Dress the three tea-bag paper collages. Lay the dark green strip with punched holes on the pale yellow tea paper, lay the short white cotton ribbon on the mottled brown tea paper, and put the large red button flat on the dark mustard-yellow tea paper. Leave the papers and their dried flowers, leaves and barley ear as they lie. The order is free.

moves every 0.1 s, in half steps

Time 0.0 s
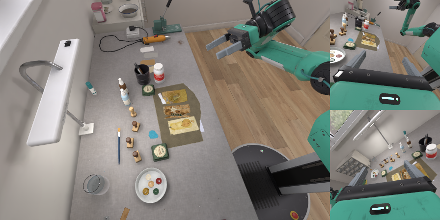C559 R534587359411539477495542591110e619631425 L535626236506518598598478497110e609657150

R502498499 L502498499
R502496499
R496492502499502503500
R488486504496502509500
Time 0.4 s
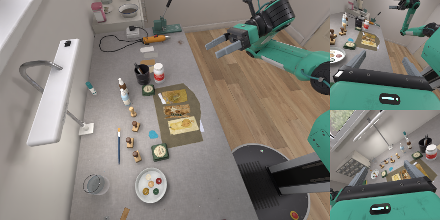C559 R533586360410538477495542590110e619630425 L535626236506518598598478497110e609657150

R478476505493504513500
R467466511490506516500
R460458514489508522500
R456452519487508527500
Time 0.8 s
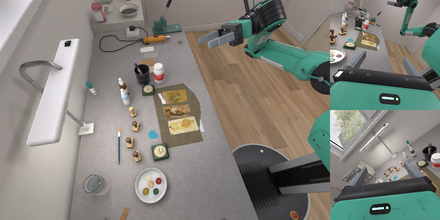C559 R525578362405523479493549587110e617631425 L535626236506518598598478497110e608657150

R453444522487508532500
R449438524487508536500e489502497
R449436524489508540500e489500497
R453434522491506543500e486504496
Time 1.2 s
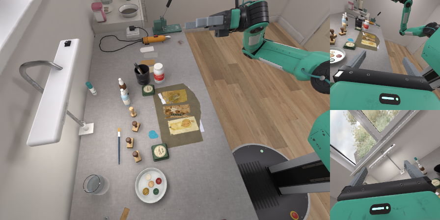C559 R513565368401494484484553583110e615631424 L535626236506518598598478497110e609657150

R456434519496502545500e484504495
R461438512502500546500e481504494
R466446500506496546500e480506492
R472458485514492544500e480506492
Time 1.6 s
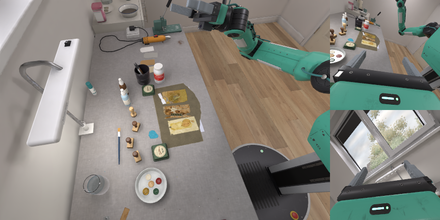C559 R503553369409462482465543583110e611632423 L535626236506518598598478497110e608657150

R475472470522486542500e477504492
R479492455529482539500e477504492
R481516442535478532500e477504492
R482542428543474525500e477502492
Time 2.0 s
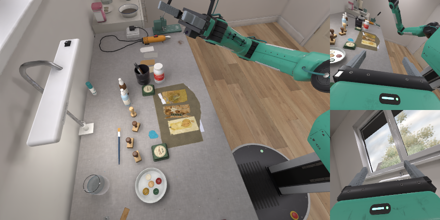C559 R498553358427446458445510583110e607632422 L535626236506518598598478497110e608658150

R483566421548472518500e477500492
R482594419552472509500e477498492
R482620423556470500500e478498493
R484640431561470491500e478496493
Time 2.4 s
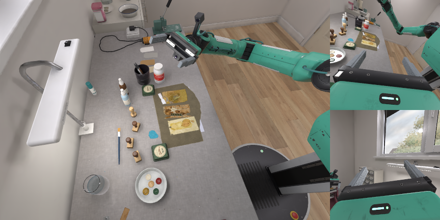C559 R494573343441462428430480568110e602632420 L535626236506518598598478497110e609658150

R486656447561472484500e478492493
R490668464563474478500e479492495
R498672483563478474500e478494493
R504668503560482468500e481494494
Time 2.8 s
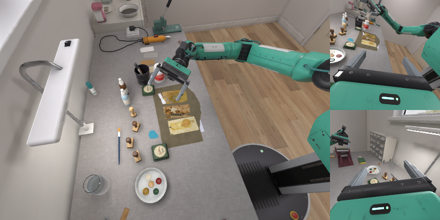C559 R491615334458516411413466536110e598631418 L535626236506518598598478497110e609658150

R508660520557486468500e482490496
R511646535553490468500e484494495
R516630544549492468500e483496493
R518612547545494470500e483496493
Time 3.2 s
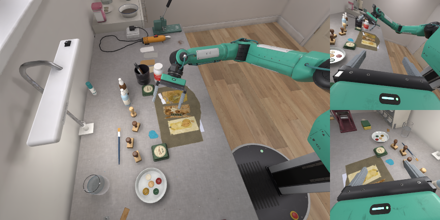C559 R494647342474557422404479517110e595630418 L535626236506518598598478497110e609657150

R519592549541498474500e486498494
R519572544534500478500e488500495
R516554539526500482500e490500494
R514538531522500486500e491498496
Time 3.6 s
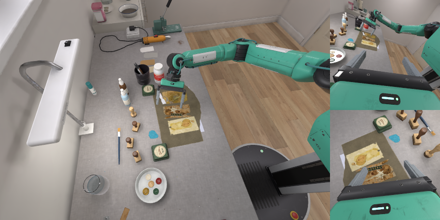C559 R497662352485577438401491513110e593629417 L535626236506518598598478497110e609657149

R510524519514500493500e494500497
R506510508507500496500
hold
hold
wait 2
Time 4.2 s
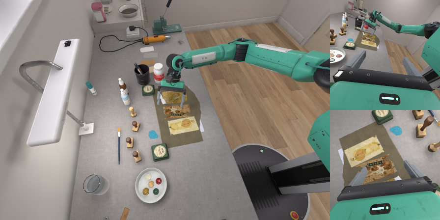C559 R498665354487581442401493512110e593629417 L535626236506518598598478497110e609657150

hold
R504494498
hold
hold
hold
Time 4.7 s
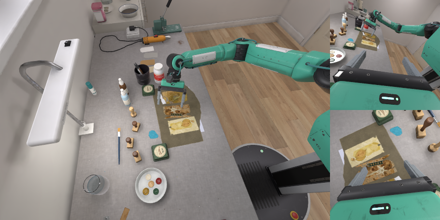C559 R498664354487581442401493512110e593629417 L535626236506518598598478497110e609657150

R503506489500500500460
R505514479500500500460
R505516475500498500460
R506516477500498500460
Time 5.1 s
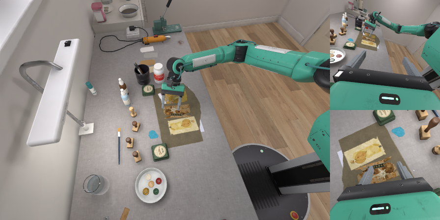C559 R499667350488581442401493511070e593630416 L535626236506518598598478497110e609657150

R507518478500500500460
R505518479500500500460
R503516485500500500460
R503514489500500500460
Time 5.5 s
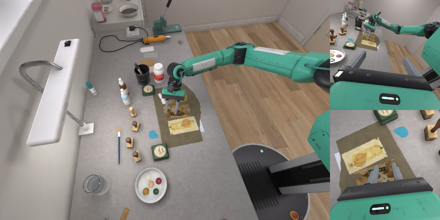C559 R499672346488581442401493511030e592633415 L535626236507518598598478497110e609657150

R503512492500500500475
R503510494
R503506496
R502504499
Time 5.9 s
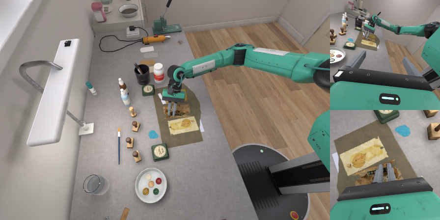C559 R500674345488581442401494511013e592634414 L535626236506518598598478497110e609657150

hold
hold
R502498499501500502487
hold
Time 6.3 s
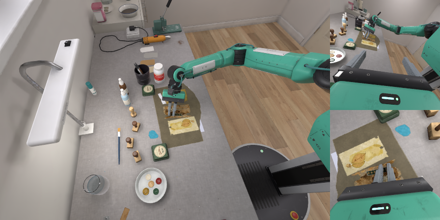C559 R500674345488581442401493511002e592634414 L535626236506518598598478497110e609657150

R502496499500500500500
hold
R502496499
R502486499
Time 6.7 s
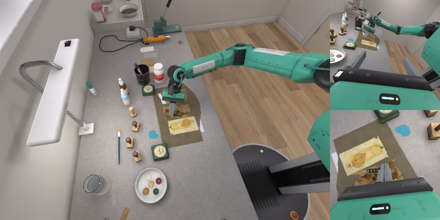C559 R500674345488581442401493511000e592634414 L535626236506518598598478497110e609657150

R502472499
R502464499
R502460499
R504470498
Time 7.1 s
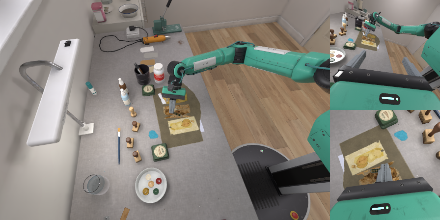C559 R500667345488581442401493511000e592632415 L535626236507518598598478497110e609657150

R502474499
R502484499
hold
hold
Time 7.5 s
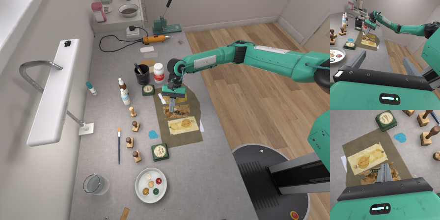C559 R499664345488581442401493511000e591631415 L535626236506518598598478497110e609657150

hold
hold
R503496492498514501500
R502496483497530499500
R503496480497536499500
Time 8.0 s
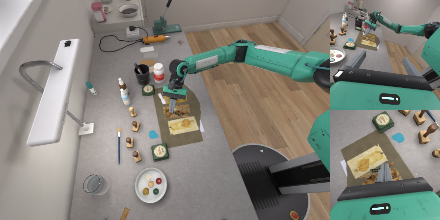C559 R500664344482580443403494522000e593630416 L535626236507518598598478497110e609657150

R503498480497536499500
R506498481497536499500
R503498480497536499500
R501498481497536499500
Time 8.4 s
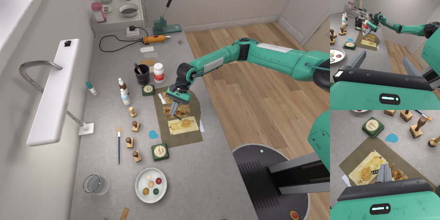C559 R500664340467579449413495549000e597629419 L535626237507518598598478497110e609657150

R504496482497536499500
R506498481497536499500
R504498482496536500500
R506498481496536500500
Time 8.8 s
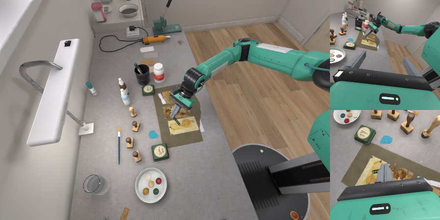C559 R500664337454579458430497571000e597630419 L535626237507518598598478497110e609657150

R508500480497536499500
R506502481497536499500
R503504489497534499500
R504514491497522499500
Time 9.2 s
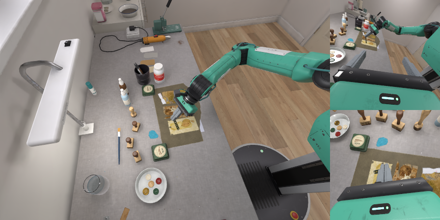C559 R501665334446578468449499586000e596635416 L535626237507518598598478497110e609657150

R502522499499512498500
R501526502
R498520505
R499524507
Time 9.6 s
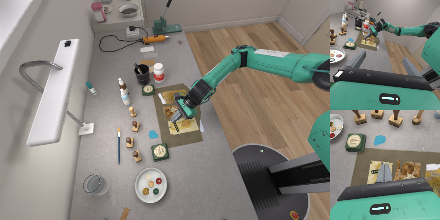C559 R501670333445578472455500590000e597637415 L535626236506518598598478497110e609657149

R499518507
R500514504
R499510503501500502513 L504498498
hold
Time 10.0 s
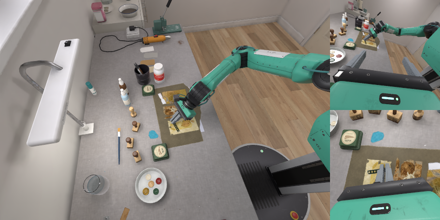C559 R500674334444578472455500589014e598638415 L535626236507518598598478497110e609657150

hold
hold
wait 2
R499478507
R496462518500502500500
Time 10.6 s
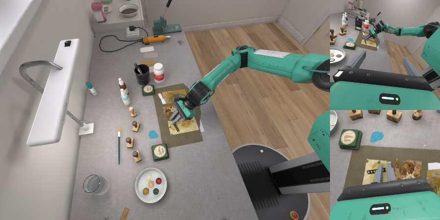C559 R500672335444578472455500590013e598638415 L535626236507518598598478497110e609657149

R490460546500504500500
R481468571498504501540
R476480587499504503540
R475494594499504503539
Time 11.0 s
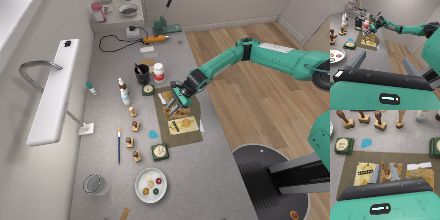C559 R496666350443578474458500591038e602629421 L535626236506518598598478497110e609657149

R476504592499504503500
R477512582499506503500
R485518558
R491520534
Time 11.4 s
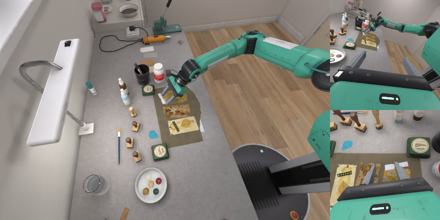C559 R491669366441577475461500592056e606623425 L535626236506518598598478498110e609657149

R498512517
R502502504
hold
hold
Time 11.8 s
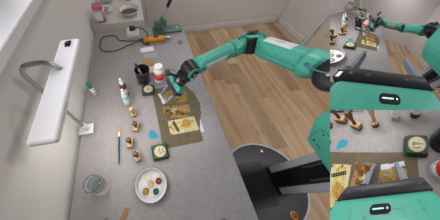C559 R490671369441577475461500592056e606623425 L535626236507518598598478497110e609657149

R501498497500500500468
R496500497
R495502498
R495504498501498502500
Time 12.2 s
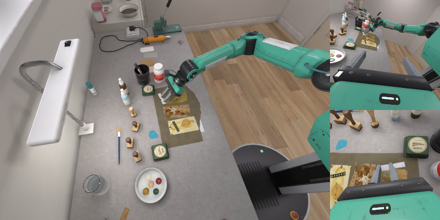C559 R489672369441577475461500592024e606624424 L535626236506518598598478497110e609657149

R494504497
R495504496
R496506497500498500500
R497506499
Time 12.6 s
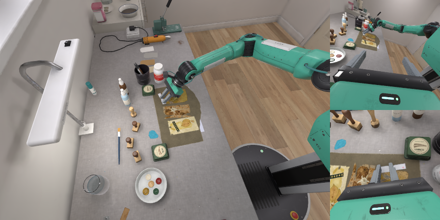C559 R488673369441576474460500592024e605626423 L535626236506518598598478497110e609657149

R497504499
R499502498
R502500499
hold
R504500498
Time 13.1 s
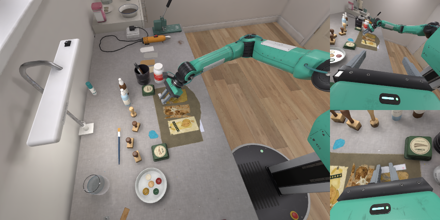C559 R487675369441576474460500592024e604627423 L535626236506518598598478497110e609657149

hold
R502500499
hold
R502500499
hold
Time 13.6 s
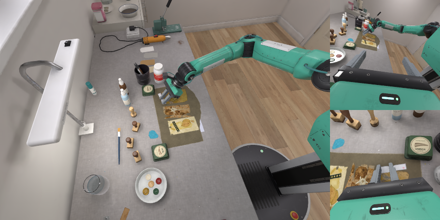C559 R487675369441576474460500592024e604627423 L535626236506518598598478497110e609657149

R502500499
R502498499
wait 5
R502498499500500500490
R502498499500500500490
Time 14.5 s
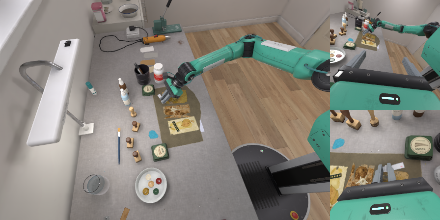C559 R487675369441576474460500592014e604627423 L535626236506518598598478497110e609657149

R502498499500500500493
R502498499500500500493
hold
R502498499500500500495
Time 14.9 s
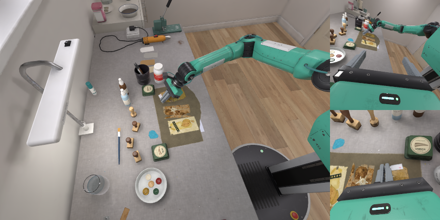C559 R487675369441576474460500592004e604627423 L535626236506518598598478497110e609657149

hold
hold
hold
hold
R500486500
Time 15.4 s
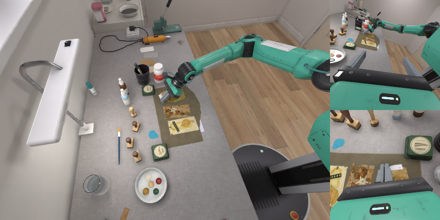C559 R487675369441576474460500592002e604627423 L535626236506518598598478497110e609657149

R498472505
R496460514
R492452523
R490446528
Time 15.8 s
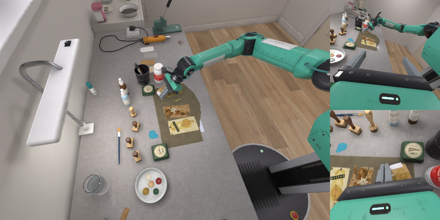C559 R486669371441576474460500592002e604624424 L535626236506518598598478497110e609657149

R490446528
R491452525
R494462519
R498478510
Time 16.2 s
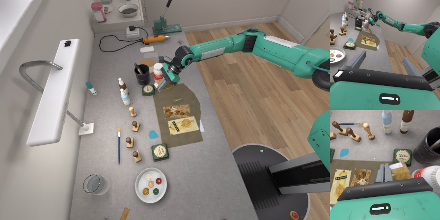C559 R483658377441577474460500592002e603621425 L535626236506518598598478497110e609657149

hold
hold
R501498497
hold
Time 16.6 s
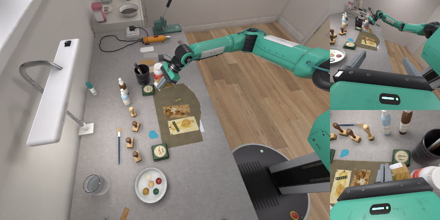C559 R483657378441576474460500592002e603620425 L535626236506518598598478497110e609657149

hold
hold
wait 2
R507482501
R514470502500502500500
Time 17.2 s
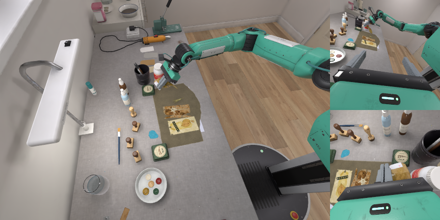C559 R483656378441576474460500592002e603620425 L535626236507518598598478497110e609657149

R524472503500512500500
R535482506500524500500
R540490508501532502500
R543492509501534502500
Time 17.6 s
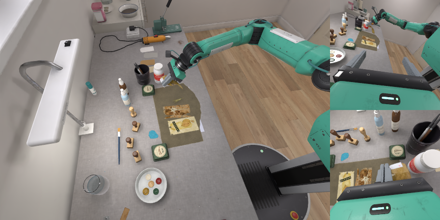C559 R490652380437576484475500597002e609612429 L535626236507518598598478497110e609657149

R542496507500530500500
R538496507500526500500
R522496504500516500500
hold
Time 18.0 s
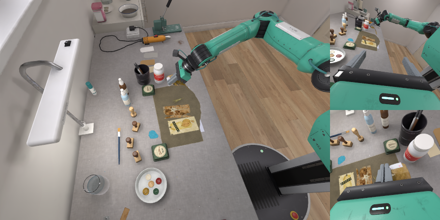C559 R497652381435576496494500600002e613604431 L535626236506518598598478497110e609657149

hold
hold
hold
hold
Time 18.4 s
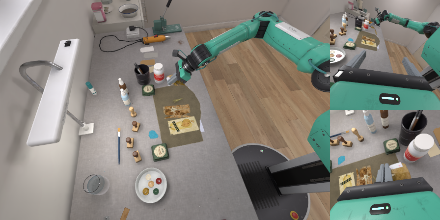C559 R497652381436576496494500600002e613604431 L535626236507518598598478497110e609657149

hold
hold
hold
hold
R500514500500502500500
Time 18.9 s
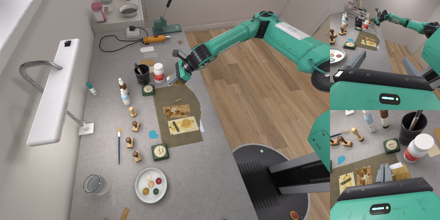C559 R497652382435576496494500600002e613604431 L535626236506518598598478497110e609657149

R494528501
R488532499
R484530499
R480528497
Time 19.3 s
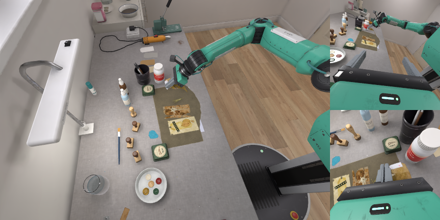C559 R494659382436577496494500600002e611611429 L535626236506518598598478497110e609657149

R480526497
R482524496
R483524498
R485524497
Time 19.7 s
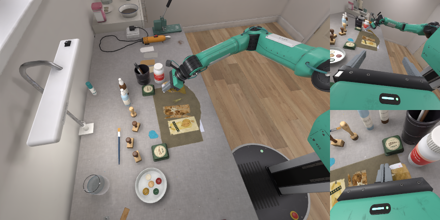C559 R489666381436576496494500600002e608619426 L535626236506518598598478497110e609657149

R486522498
R487518498
R492516497
R494516497
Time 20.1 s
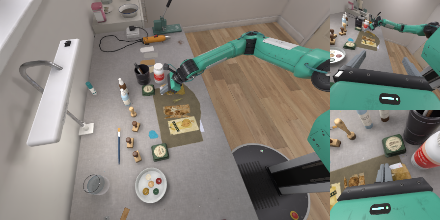C559 R486671380435576496494500600002e606624424 L535626236506518598598478497110e609657149

R495514498
R497512499
R497512499
hold
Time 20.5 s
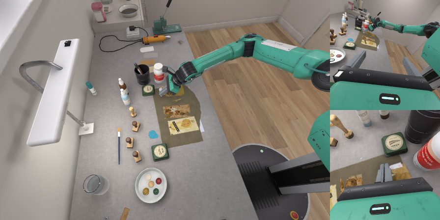C559 R485674380436576496494500600002e605627423 L535626236506518598598478497110e609657149

hold
R502496499
hold
R502498499500500500526
hold
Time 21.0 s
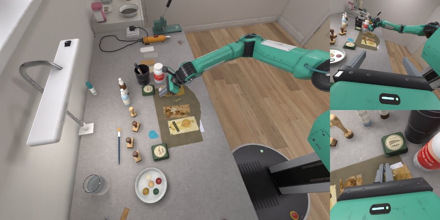C559 R485674380436576496494500600016e605627423 L535626236506518598598478497110e609657149

hold
hold
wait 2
R497498499501498488492
R496498500501496477500
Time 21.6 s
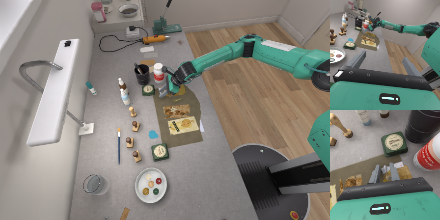C559 R484674381438579496494500600024e603628422 L535626236506518598598478497110e609657149

R495496498501496472500
R495498498502496474500
R496500497501498484500
R499502498
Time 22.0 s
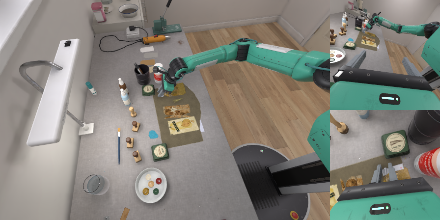C559 R483675380453588495491500600020e595630418 L535626236507518598598478497110e609657149

hold
hold
R502496499501500502480
hold
